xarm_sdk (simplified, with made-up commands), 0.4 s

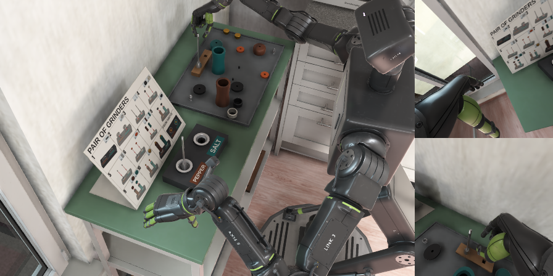R 619 -470 949, 2 38 -92, 100 -7 -1, 9, tips 15 30 124, 16 64 125, 6 44 74, -10 40 66, -21 40 59. L 475 367 1025, 0 0 -100, -100 0 0, 96, tips 15 12 123, 21 -106 124, 4 -106 125, -13 -107 122, -28 -104 102. Base. Camera 249 897 2085, 15 -60 -78, -97 -24 0
right.set_servo_cartesian([619.3, -470.3, 948.8, -179.6, -22.4, 86.0])
right.set_gripper_position(76)
right.move_thumb(14.9, 30.1, 123.9)
right.move_index(15.5, 63.6, 125.2)
right.move_middle(6.2, 43.8, 74.0)
right.move_ring(-10.1, 39.9, 65.8)
right.move_little(-21.2, 39.5, 59.1)
left.set_servo_cartesian([475.1, 367.5, 1025.1, 179.9, -0.1, -90.0])
left.set_gripper_position(850)
left.move_thumb(15.0, 12.0, 123.1)
left.move_index(21.1, -105.6, 124.2)
left.move_middle(4.0, -106.2, 125.3)
left.move_ring(-12.6, -106.9, 121.5)
left.move_little(-28.1, -104.4, 102.2)
base.move(0.0, 0.0, 0.0)

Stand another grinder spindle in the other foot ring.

right.set_servo_cartesian([618.2, -469.2, 879.3, -179.7, -22.3, 85.9])
right.move_thumb(15.0, 30.9, 123.9)
right.move_index(14.9, 63.7, 125.1)
right.move_middle(6.1, 43.9, 74.1)
right.move_ring(-10.3, 40.5, 64.9)
right.move_little(-20.8, 39.6, 59.2)
left.set_servo_cartesian([475.0, 367.6, 1025.2, 179.8, -0.2, -90.0])
base.move(0.0, -0.1, 0.0)
